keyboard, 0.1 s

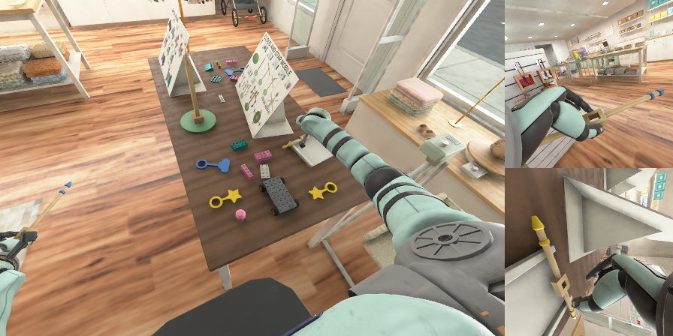R 256 568 641, 51 80 31, -53 0 85, 25, tips 13 14 105, 13 65 106, 5 37 63. L -518 515 162, -11 80 59, 97 23 -12, 12, tips 14 -23 105, 14 -56 105, 5 -38 53. Base. Head -25 46. Camera 636, 4 80 60, 100 -5 0

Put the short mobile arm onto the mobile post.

R> f5 x1 L> x12 thumb 1 0 -1 index -1 0 0
